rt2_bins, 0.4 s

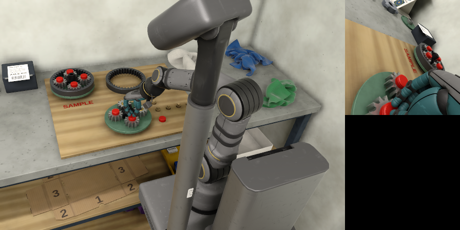R 381 147 83, 0 0 -100, 78 62 1, 3, tips 13 33 104, 20 48 105, 5 49 105. Base. Camera -463 419 814, 69 -35 -63, -38 -92 10

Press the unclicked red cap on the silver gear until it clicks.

0 128 129 137 128 128 128 137 128 117 128 128 137 127 129 139 128 128 128 128
